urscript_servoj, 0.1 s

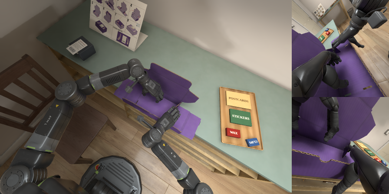R joints 74 27 -75 109 13 -91 90, 586 -65 805, 34 8 -94, 91 -28 30, 96, tips 15 -36 106, 22 129 107, 5 131 108, -13 131 104, -30 123 86. L joints 99 21 -80 59 111 -72 -49, 623 55 874, 0 1 -100, -11 99 1, 66, tips 15 -7 124, 21 -87 125, 4 -87 125, -13 -88 122, -28 -90 109. Torso joints 172. Base. Camera 319 -62 1602, 37 18 -91, 54 -84 5
servoj([1.2886, 0.4672, -1.3051, 1.8973, 0.2285, -1.5811, 1.5776]) # right
rq_move(0) # right
set_thumb([0.015, -0.036, 0.106]) # right
set_index([0.022, 0.129, 0.107]) # right
set_middle([0.005, 0.131, 0.108]) # right
set_ring([-0.013, 0.131, 0.104]) # right
set_little([-0.030, 0.123, 0.086]) # right
servoj([1.7198, 0.3741, -1.3926, 1.0317, 1.9347, -1.2632, -0.8589]) # left
rq_move(81) # left
set_thumb([0.015, -0.007, 0.124]) # left
set_index([0.021, -0.087, 0.125]) # left
set_middle([0.004, -0.087, 0.125]) # left
set_ring([-0.013, -0.088, 0.122]) # left
set_little([-0.028, -0.090, 0.109]) # left
set_torso([0.172])
set_base([0.000, 0.000, 0.0000])

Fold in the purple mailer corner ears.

servoj([1.2882, 0.4671, -1.3031, 1.8955, 0.2293, -1.5795, 1.5758]) # right
set_thumb([0.016, -0.036, 0.106]) # right
set_index([0.018, 0.129, 0.107]) # right
set_middle([0.009, 0.127, 0.110]) # right
set_ring([-0.013, 0.131, 0.105]) # right
set_little([-0.031, 0.125, 0.084]) # right
servoj([1.7204, 0.3761, -1.3916, 1.0340, 1.9345, -1.2645, -0.8580]) # left
rq_move(80) # left
set_thumb([0.015, -0.006, 0.124]) # left
set_index([0.021, -0.086, 0.125]) # left
set_ring([-0.012, -0.088, 0.122]) # left
set_base([0.000, 0.000, -0.0005])
